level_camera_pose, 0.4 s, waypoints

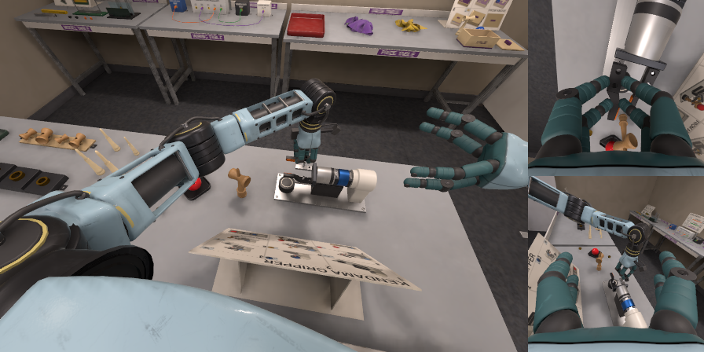R 282 258 248, -84 20 51, 47 -21 86, 112, tips 19 -66 131, 19 66 131, -19 66 131, -19 -66 131. L 126 501 439, 0 100 2, 9 2 -100, 13, tips 18 14 131, 19 -15 131, -19 -11 130, -19 11 131. Base. Camera 1481, 0 81 59, 100 0 0
R571564312416520551547479586112t500500500i500500500m500500500r500500500 L532625360500600502509502400013t500500500i500500500m500500500r500500500 B500500500

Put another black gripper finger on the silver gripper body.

L531627360500600502509502400000t500487495i500526487m500523487r500475486
